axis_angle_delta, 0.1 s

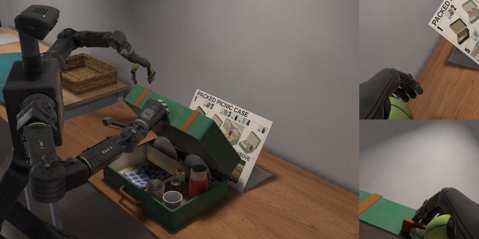R 435 -156 350, 40 78 -49, 47 29 83, 4, tips 15 38 124, 21 58 126, 3 56 125, -12 54 122, -27 53 109. L 445 320 275, 0 1 -100, -100 -1 0, 50, tips 15 -14 124, 21 -79 125, 4 -80 125, -13 -80 121, -28 -82 109. Base. Camera 239 -1502 1021, 18 87 -46, 98 -20 1

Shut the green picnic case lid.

right position: -1.3 -0.9 -0.9; rotation: 0.45 -0.88 -0.16 3.2; gripper: 0.0; thumb: 0.1 1.2 -0.4; index: 0.0 -0.7 -0.3; middle: 0.0 -0.3 -0.1; ring: 0.0 -0.3 -0.2; little: 0.0 0.0 0.0
left position: 0.0 0.0 0.0; gripper: 5.1; thumb: 0.0 0.0 0.0; index: 0.0 -0.1 0.0; middle: 0.0 0.0 0.0; little: 0.0 0.0 0.0
base: 0.0 0.0 0.0
